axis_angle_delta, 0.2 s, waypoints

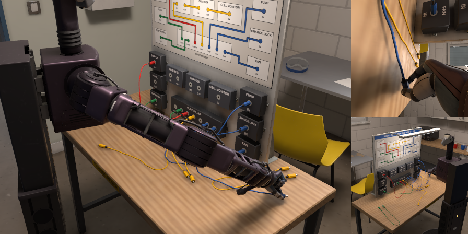R 634 -314 826, 53 -37 -76, 57 82 0, 3, tips 13 28 104, 13 50 105, 6 37 54, -8 34 50, -18 33 44. Base. Camera -34 -1010 1568, 34 83 -45, 93 -38 0

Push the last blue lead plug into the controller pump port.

position: -0.5 -0.2 1.3; gripper: 0.0; thumb: 0.1 1.0 -0.3; index: 0.2 -1.0 -0.4; middle: 0.0 0.0 -0.1; ring: 0.0 0.1 -0.1; little: 0.0 0.1 -0.1
base: 0.0 0.0 0.0
